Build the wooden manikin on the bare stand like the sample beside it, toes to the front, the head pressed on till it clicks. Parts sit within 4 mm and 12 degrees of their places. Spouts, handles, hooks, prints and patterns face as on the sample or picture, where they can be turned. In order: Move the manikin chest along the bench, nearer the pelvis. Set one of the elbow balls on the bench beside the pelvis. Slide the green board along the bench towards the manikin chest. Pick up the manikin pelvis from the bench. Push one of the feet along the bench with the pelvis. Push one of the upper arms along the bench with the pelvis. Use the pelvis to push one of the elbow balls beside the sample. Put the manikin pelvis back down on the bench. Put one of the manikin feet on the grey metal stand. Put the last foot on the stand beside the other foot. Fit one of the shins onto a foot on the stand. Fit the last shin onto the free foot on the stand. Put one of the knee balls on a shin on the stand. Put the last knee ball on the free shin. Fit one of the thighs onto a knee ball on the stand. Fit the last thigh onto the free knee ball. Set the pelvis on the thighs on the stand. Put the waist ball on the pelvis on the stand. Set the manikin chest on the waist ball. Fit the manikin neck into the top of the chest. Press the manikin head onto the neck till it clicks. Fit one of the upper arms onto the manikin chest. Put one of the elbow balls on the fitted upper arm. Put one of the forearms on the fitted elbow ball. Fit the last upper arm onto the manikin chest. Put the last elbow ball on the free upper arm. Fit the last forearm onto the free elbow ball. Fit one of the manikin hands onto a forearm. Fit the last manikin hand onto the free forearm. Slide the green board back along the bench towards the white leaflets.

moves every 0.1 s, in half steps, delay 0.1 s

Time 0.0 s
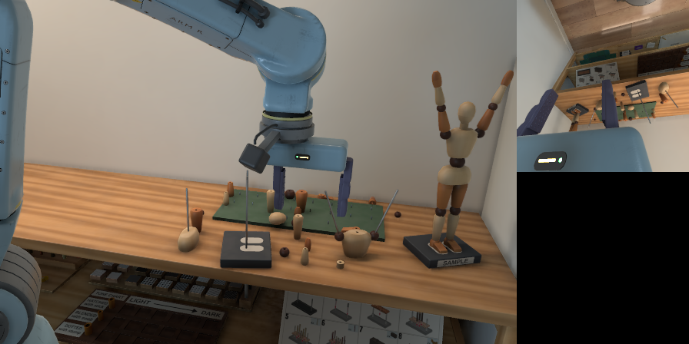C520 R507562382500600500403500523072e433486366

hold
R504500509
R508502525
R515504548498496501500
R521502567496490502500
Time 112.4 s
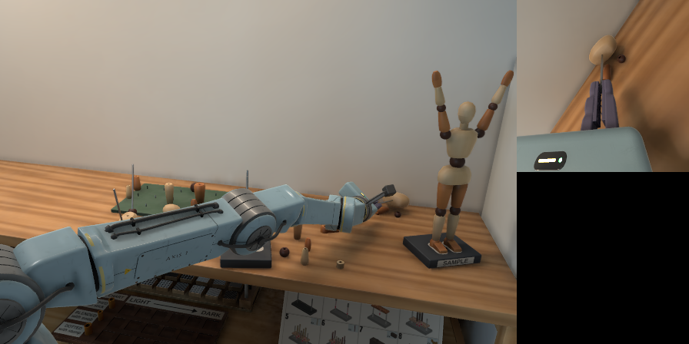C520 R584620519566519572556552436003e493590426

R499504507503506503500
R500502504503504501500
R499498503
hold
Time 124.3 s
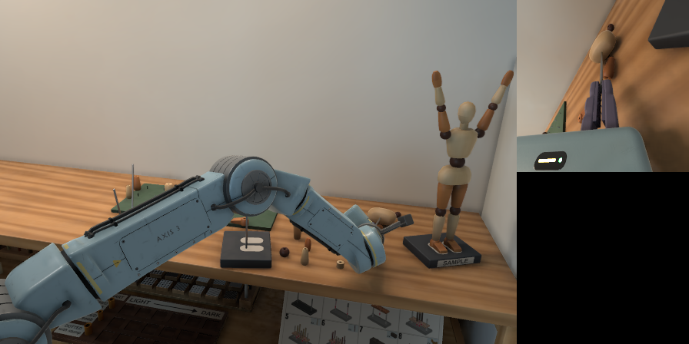C520 R574625492538520590563566459003e493569420

R493498479
R493498479
R493500477500498500500
R493500479
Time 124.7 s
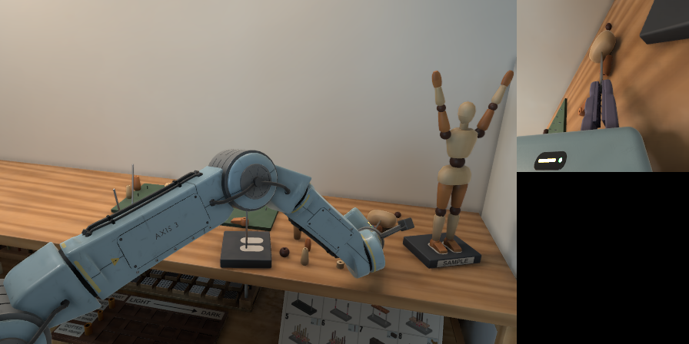C520 R573624487538520590563566459003e493566418

R495498478
R493498479
R493500477e498490496
R493502479e497490497
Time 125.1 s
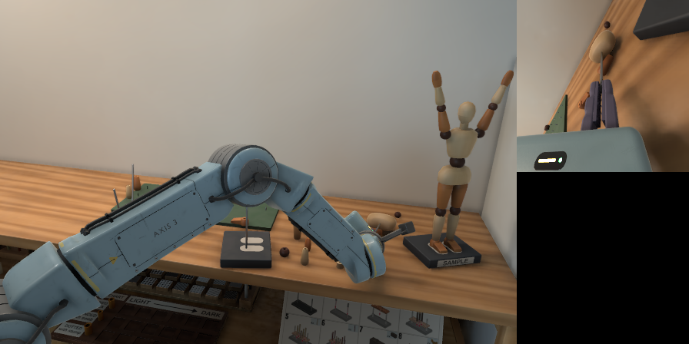C520 R571624482537520591563566459003e493563416

R493500479e500490494
R495500478e501490491
R493498479e501490491
R493500479e501490493
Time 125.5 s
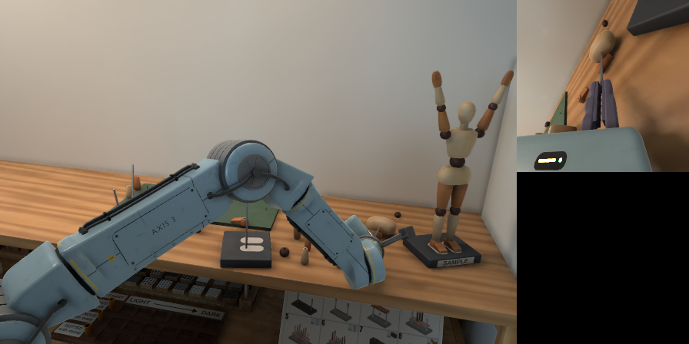C520 R570625477537520591563566459003e493561415

R493500479
R493500479500498500500
R493498477
R495498478
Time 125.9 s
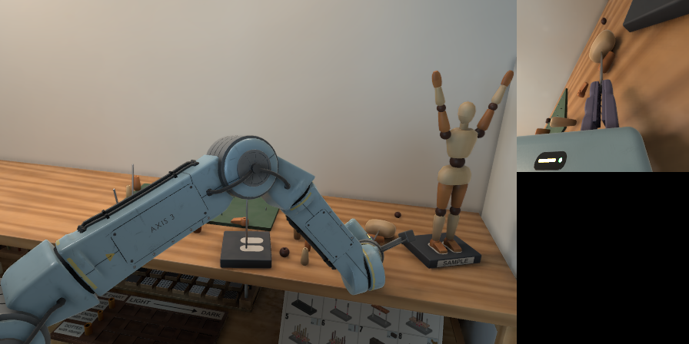C520 R568625473536521591564566460003e493559413

R495500478
R495500483
R495500487
R497500493
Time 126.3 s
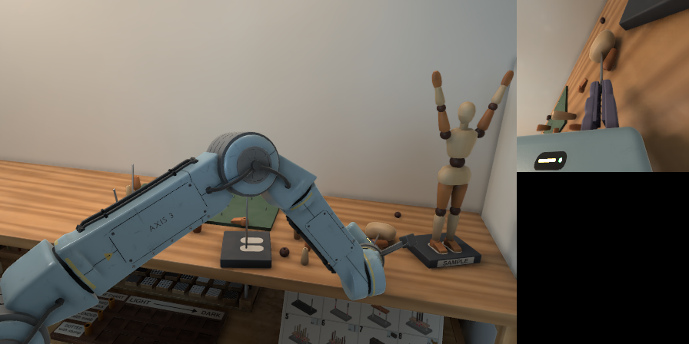C520 R567624468536521591564566460003e493557411

R500500494
hold
R499500498
hold
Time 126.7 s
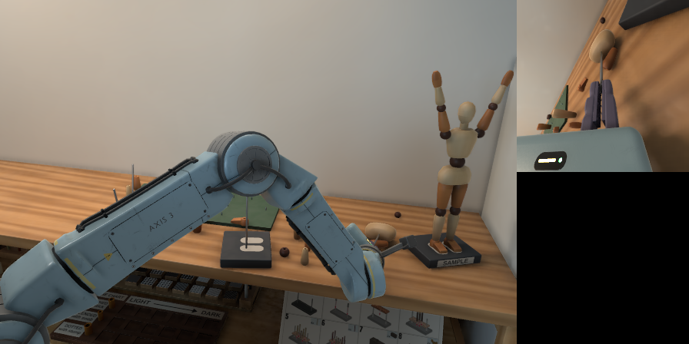C520 R567624468536520591564566460003e493556410

hold
hold
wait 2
R499502498
hold
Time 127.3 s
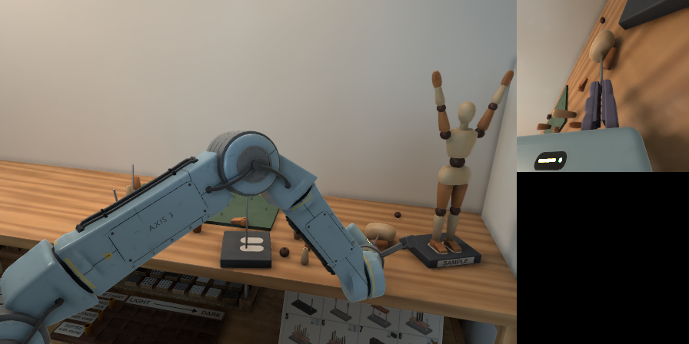C520 R567624468536520591564566460003e493556410

hold
R500500500
hold
R502500504
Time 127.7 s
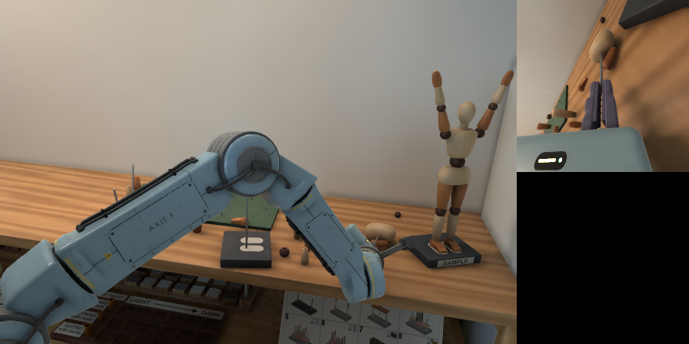C520 R567625467536520591564566460003e493556410

R503500507501500502500
R506500510
R510498509503500501500
R513498505503500503500
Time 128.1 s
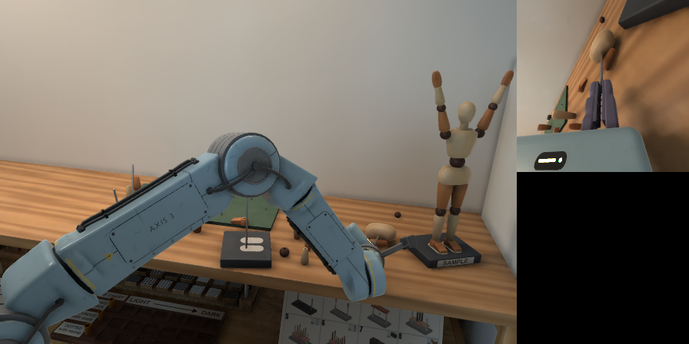C520 R568625469536521591563566460003e493557411

R515500500502500506500
R510500494
R502498490501500502500
R498498490
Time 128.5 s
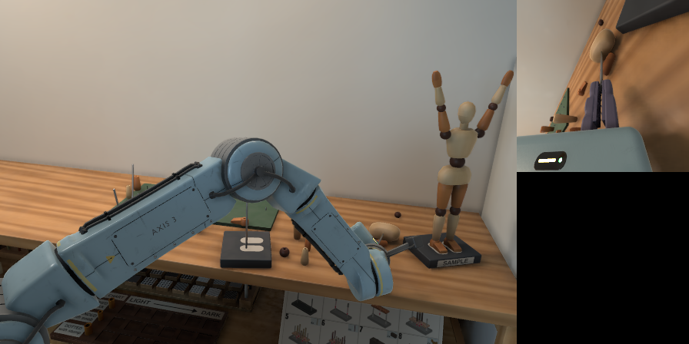C520 R570625469535521591561569461003e495559410

R496498491502502499500
R492500486502506499500
R486500482500508500500
R483500481500510500500
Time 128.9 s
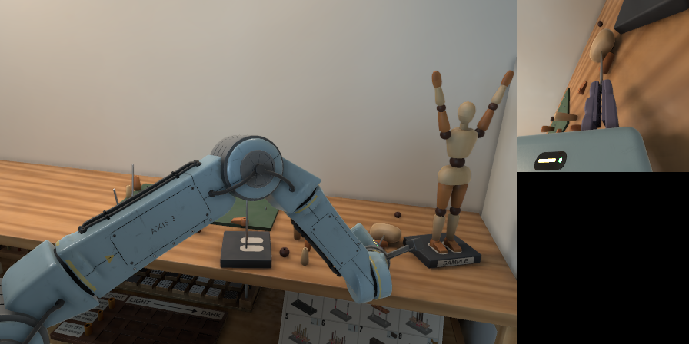C520 R569625466537520591560569460003e494557409

R483498481500512500500
R482500482503514501500
R482500482502516499500
R482500482500514500500
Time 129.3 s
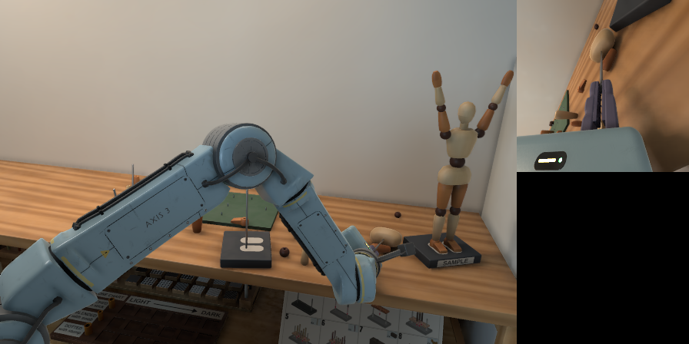C520 R566625462545520587556569455003e491552409

R484500483500512500500
R487498479500508500500
R488500477500504500500
R489500474500502500500
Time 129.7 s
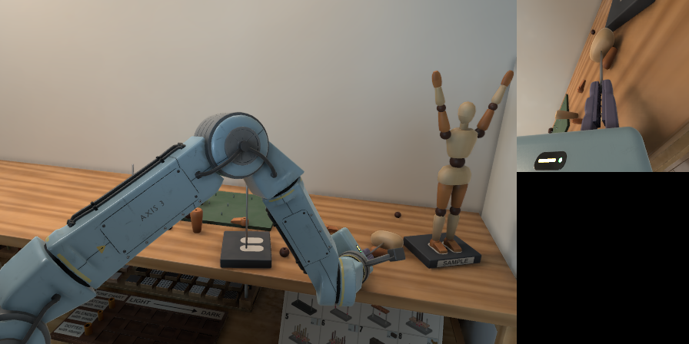C520 R562625458553520583552569450003e488549410

R490500476500502500500
R490498476500502500500
R490502476
R490500476500502500500
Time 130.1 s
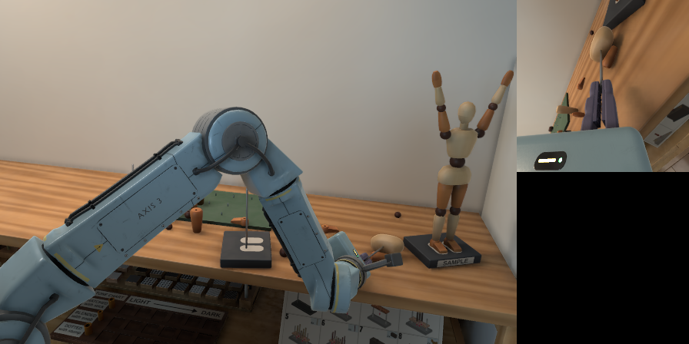C520 R560624453554520582551569449003e488546408

R488498477
R488498477500502500500
R490500476
R491500478500502500500
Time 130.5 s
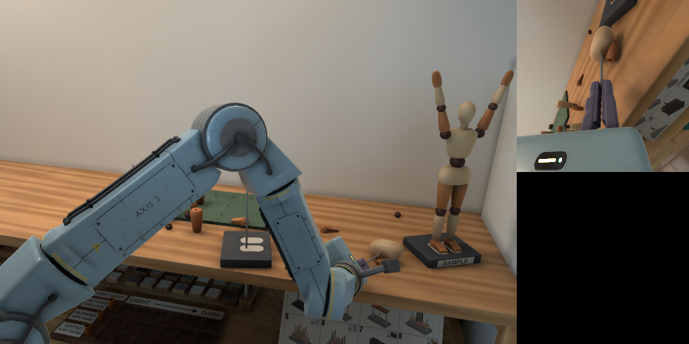C520 R557625448555521581550569448003e488545406

R492500480502502499500
R493500483502502499500
R495500489
R495498493
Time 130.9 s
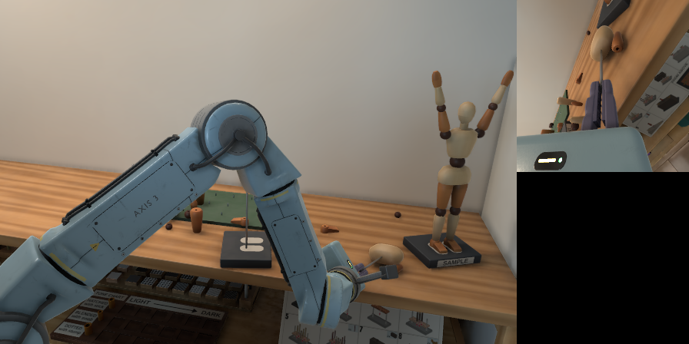C520 R555625443556521580549569448003e488543404

R498500494
R498500496
hold
hold
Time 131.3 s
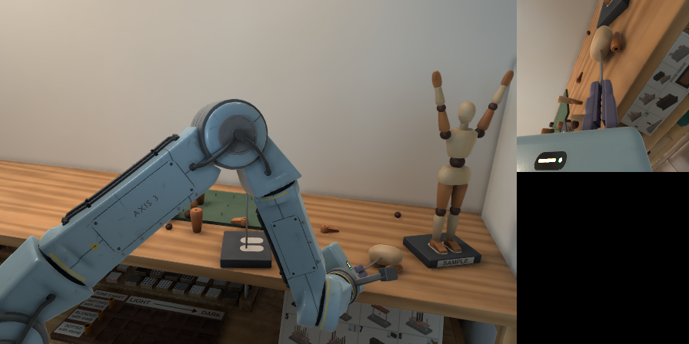C520 R555625442556520580550569448003e488543404

hold
hold
hold
R503500503
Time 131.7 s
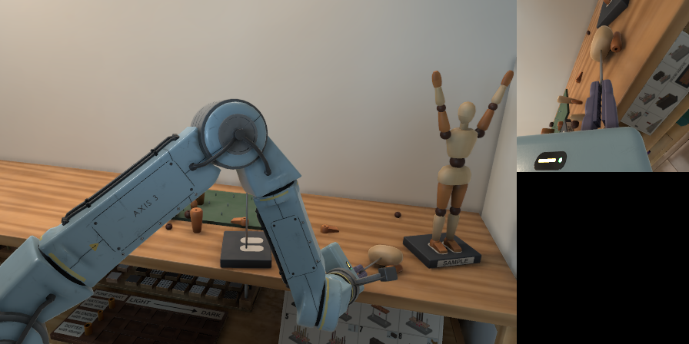C520 R555625442556520580549569448003e488543404

R508500508501502502500
R512500513503502503500
R515500515504500505500
R519500514504498505500
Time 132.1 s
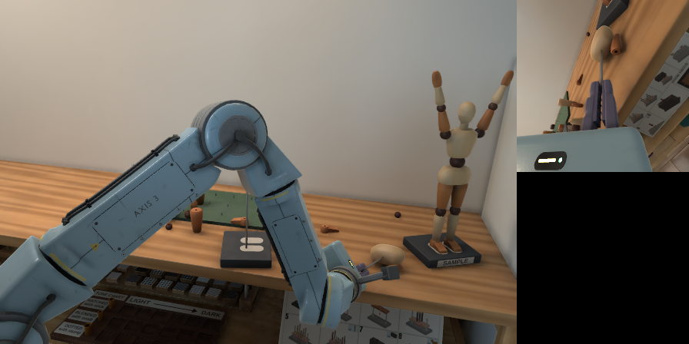C520 R557625444556521580548571448003e488543404

R522500512504498505500
R525500509507498506500
R526500506508496508500
R527500502506494508500
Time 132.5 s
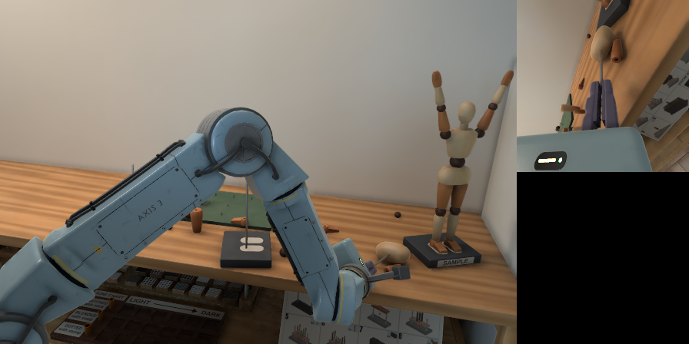C520 R562625446554520582545575452003e490546404

R526502500506494508500
R524500495506496508500
R519500488505496507500
R510500487503496503500
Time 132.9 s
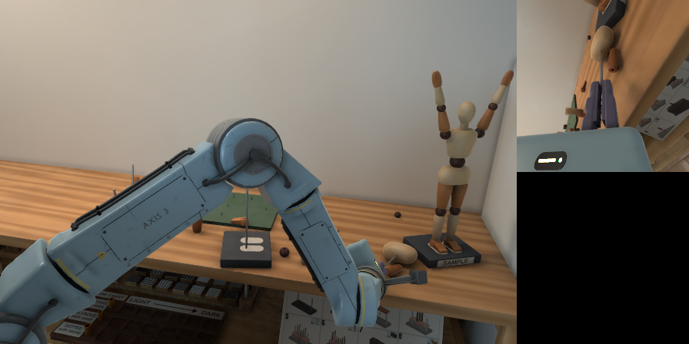C520 R567625446549521585542580456003e494549401

R502500488503498501500
R495500489
R491500489
R488500486500502500500
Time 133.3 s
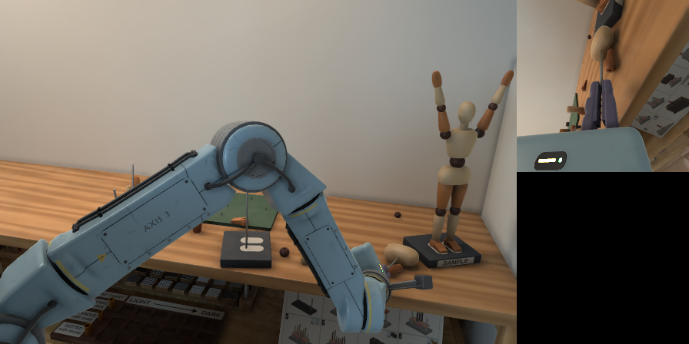C520 R567625443548521586541581458003e495550399

R487498484
R487498484
R487500484
R487500484500502500500
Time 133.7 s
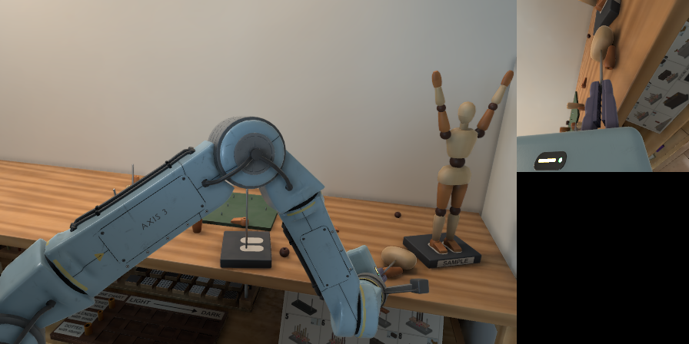C520 R564625440548521585541581457003e495548398

R489500483
R487500484500502500500
R487500484
R488498487502502499500
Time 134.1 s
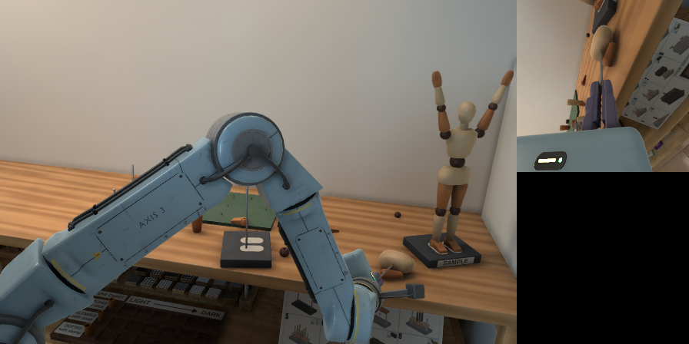C520 R561625436549521584540581456003e494546396

R491498489
R494500492
R498500494
hold
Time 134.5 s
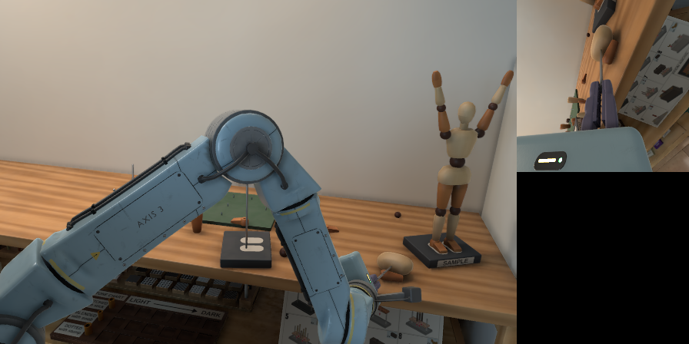C520 R560625434550521584540581456003e494545395

hold
R500496506
R502494514
R502486525500500500500
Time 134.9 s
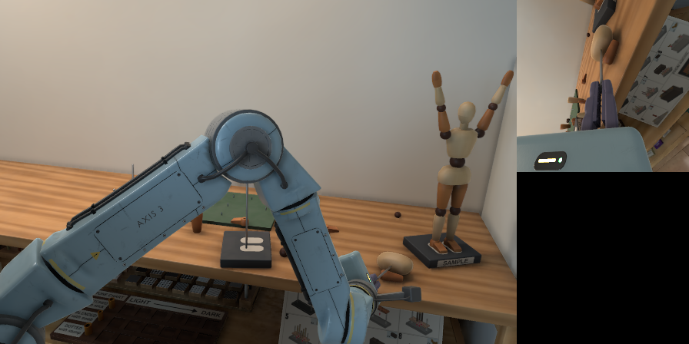C520 R560625435550521584540581456003e494544395

R502480536498498501500
R502472547498496501500
R502468558501496502500
R503468570501498502500
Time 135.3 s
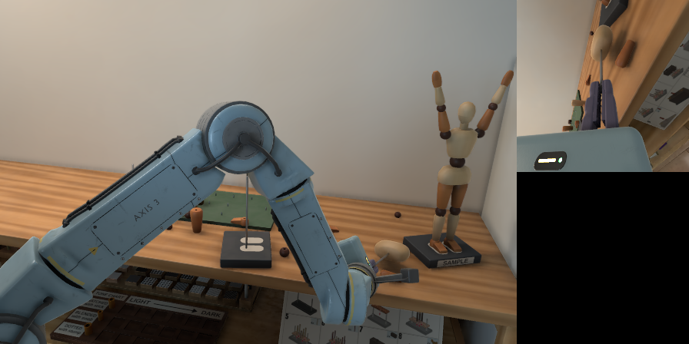C520 R560620443548522585540581456003e491542398

R506472578499498503500
R513476583500500504500e478506541
R516480586
R520488589503504501500
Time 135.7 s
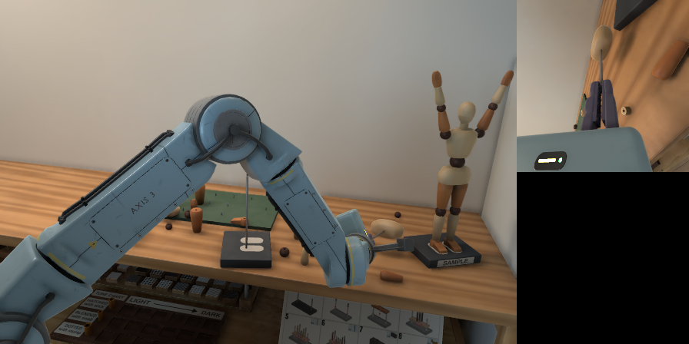C520 R562614460547524585538581456003e486541405

R524490583503504501500
R525494587503504501500
R528498584503506501500
R528502579503508501500
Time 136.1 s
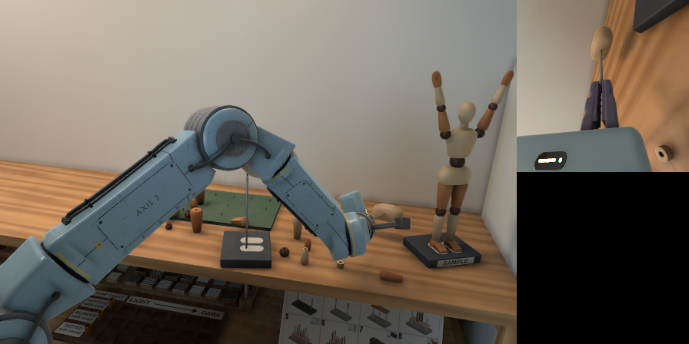C520 R567613479549524584535582456003e484547414

R531502574503508501500
R531504569502508499500
R530506561500508500500
R527508556500506500500
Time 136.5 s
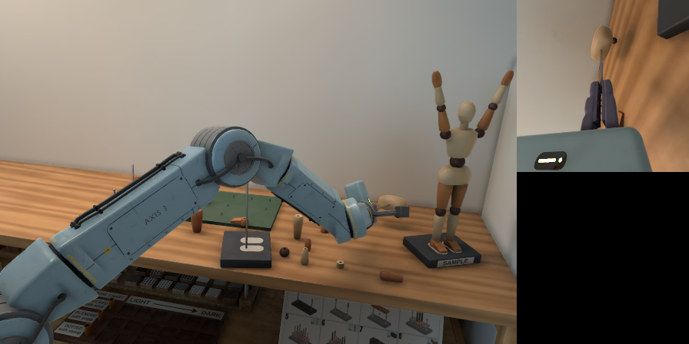C520 R574613495554524581531583454003e486557421

R528508551502506499500
R527510545502506499500
R526512541502506499500
R523512534502506499500
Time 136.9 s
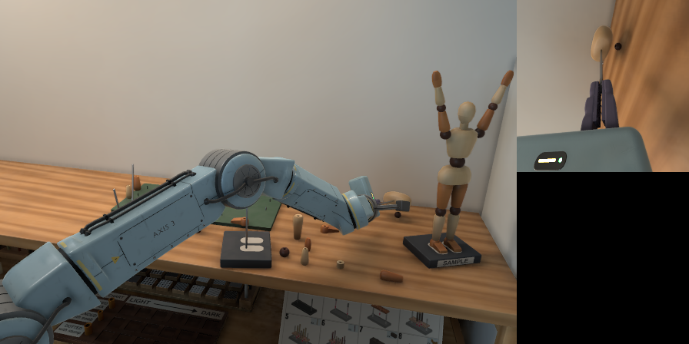C520 R580615506557525578529583453003e488569425

R521514530500506500500
R520512527500504500500
R518514523500504500500
R515514520
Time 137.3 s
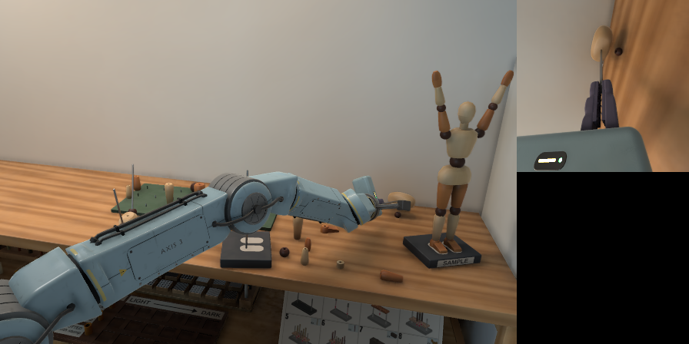C520 R584618513560525576526583452003e491581426

R513512516500504500500
R512510508
R506508504502502499500
R503508503
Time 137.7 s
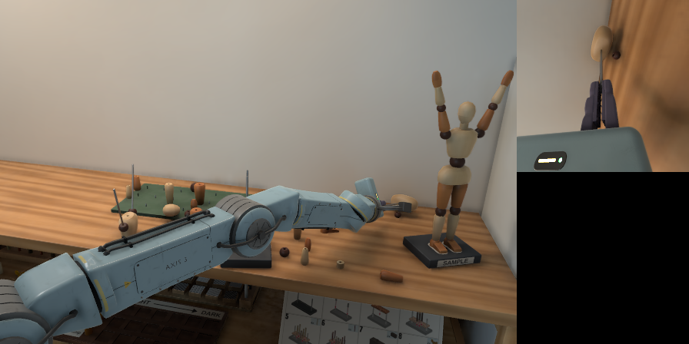C520 R587620515562526574525583451003e493592427

R503504503
hold
R501502502
hold
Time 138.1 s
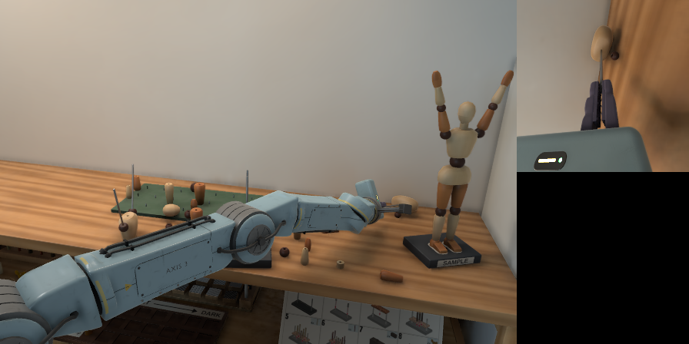C520 R587621516562525574524584451003e493596427

hold
R500498500
hold
R500500500
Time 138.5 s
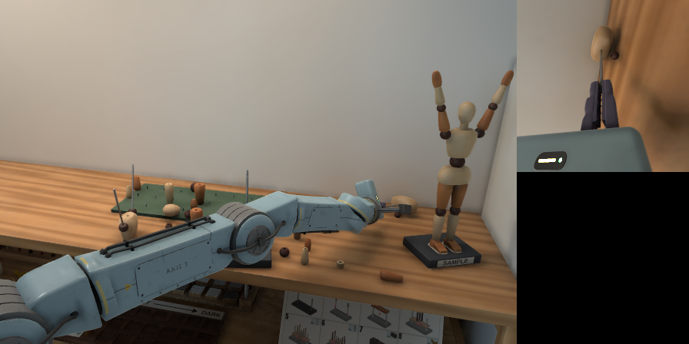C520 R587622516562525574525584451003e493596427

R500504500
R501506497500500500500
R498506494
R492500492498498501500
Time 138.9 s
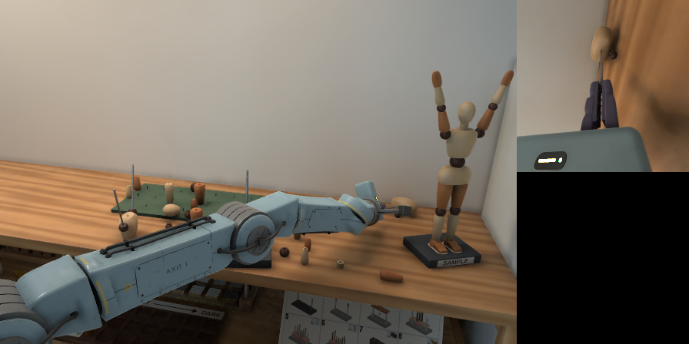C520 R587623515562526574524583451003e493596427

R489496489497498503500
R488492487495500504500
R488490487493500505500
R487490488495500504500e500456489
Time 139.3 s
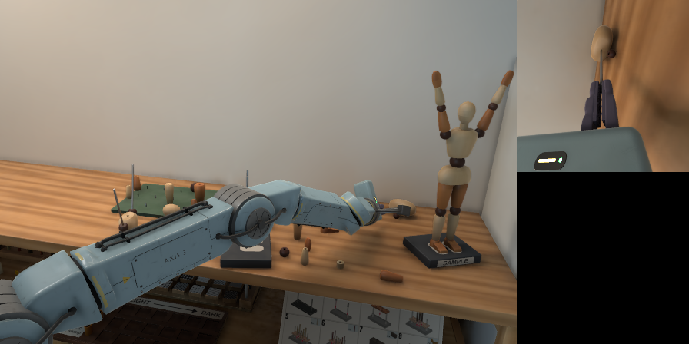C520 R585622513561530574523583448003e493587426

R488492486496500506500e498458490
R487494488e494464496
R487494488496500502500e493466499
R488498487e488470503
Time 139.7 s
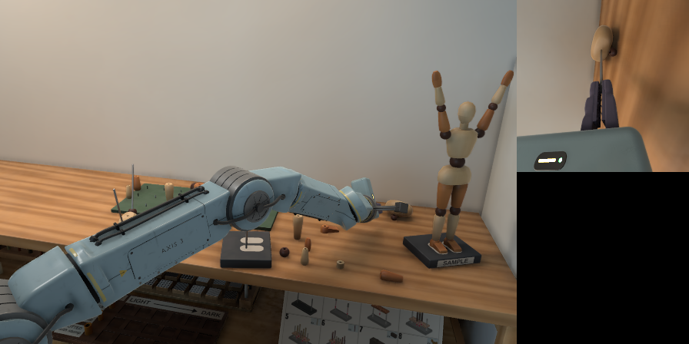C520 R581620510559534573520582446003e492578424

R486498486e483470507
R487500488e483474507
R488498486501500502500e485476506
R490496487
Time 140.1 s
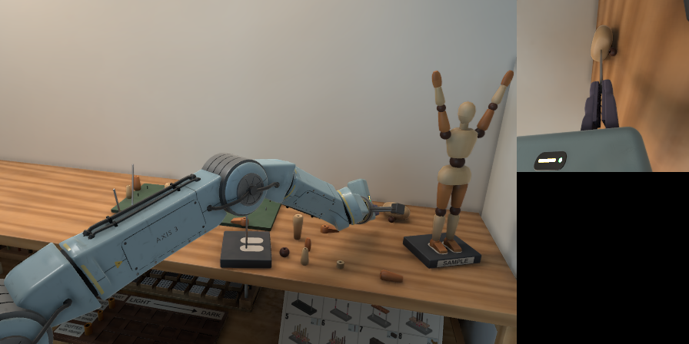C520 R579620507559535573520581445003e489571425

R491498489
R494500492
R494500496
R497500497
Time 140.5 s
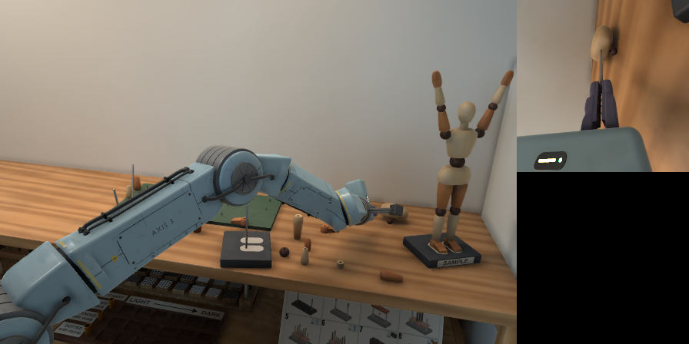C520 R577620505559535573519582445003e487567426

hold
R500500500
hold
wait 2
R497500497
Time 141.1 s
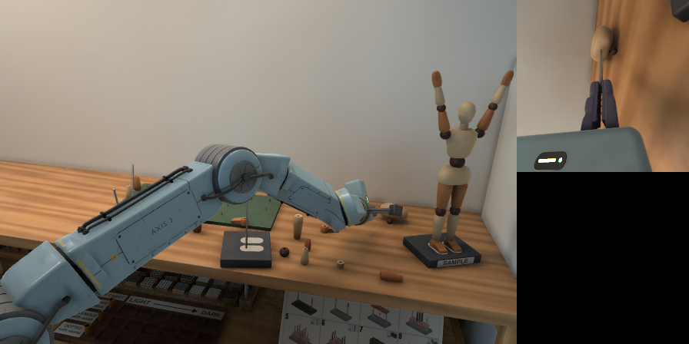C520 R576620505559535573519581445003e486567426

R495500493
R490500491
R488498486500502500500
R486498482
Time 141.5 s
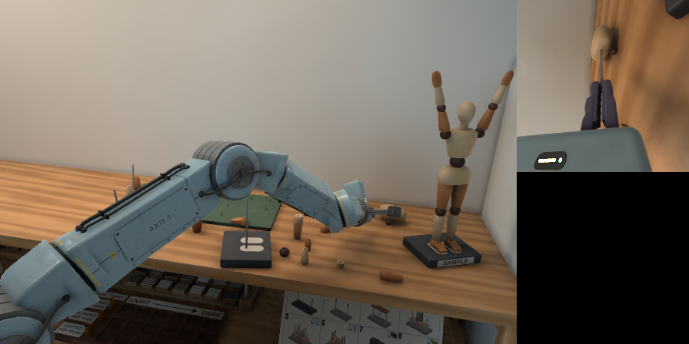C520 R575620503559535573519581445003e485565426

R483498479
R483500479
R483498479
R485500478500502500500
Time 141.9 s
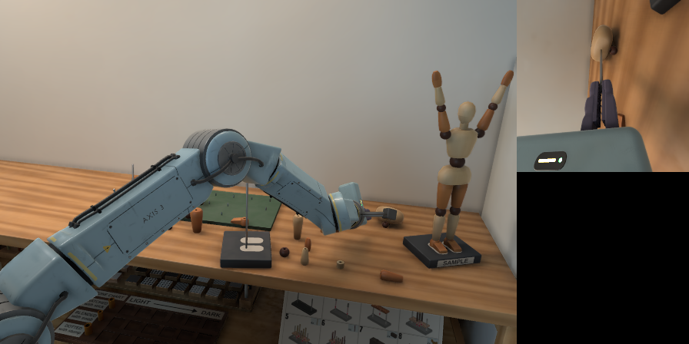C520 R571620499560535572518581445003e482560427

R483500481
R483500481
R485498480
R488498486500502500500
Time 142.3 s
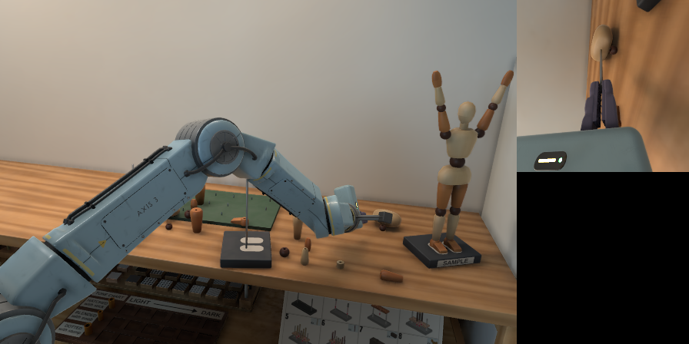C520 R567620494560536572518581445003e479556427

R492500490
R493500494
R496498495
R497500499
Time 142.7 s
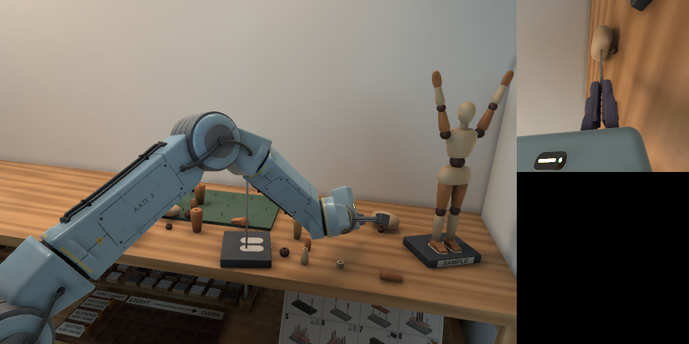C520 R566620492561536571517581444003e477553427

hold
hold
R498500496
R495500493
R493500488
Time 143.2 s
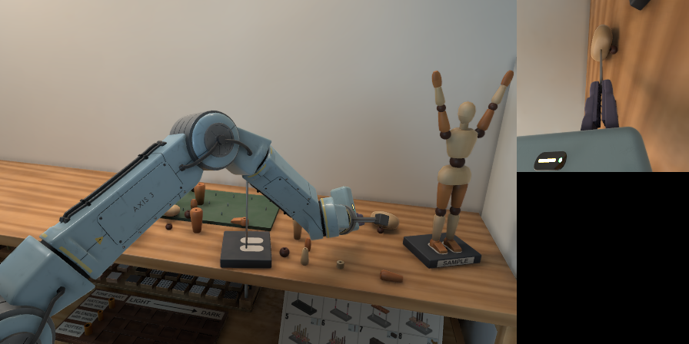C520 R565620492561536571517581444003e476553427

R489500483
R487500479503500501500
R484498476
R483500475
